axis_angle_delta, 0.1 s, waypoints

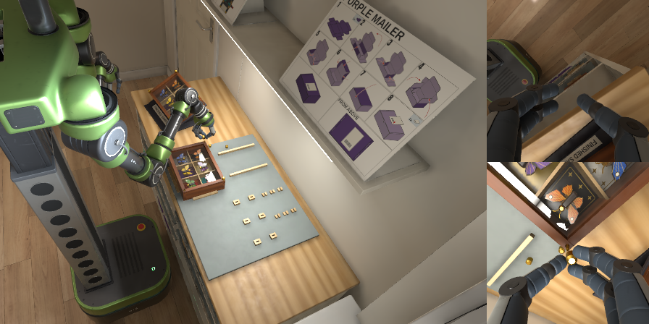R 512 101 918, 9 11 -99, -77 64 0, 3, tips 0 -10 145, 12 15 146, -12 6 146. L 199 540 906, 0 0 -100, 70 71 0, 22, tips 0 20 145, 12 -19 146, -12 -19 147. Base. Camera 108 -903 1982, 36 56 -75, 90 -42 11

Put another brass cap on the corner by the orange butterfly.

right position: 0.3 -0.2 -0.5; rotation: 0.39 -0.02 0.92 0.1; gripper: 0.1; thumb: 0.0 0.2 -0.1; index: 0.0 -0.3 -0.1; middle: 0.0 -0.1 -0.1
left position: 0.0 0.0 0.0; gripper: 2.1; thumb: 0.0 0.0 0.0; index: 0.0 0.0 0.0; middle: 0.0 0.1 0.0
base: 0.0 0.0 0.0
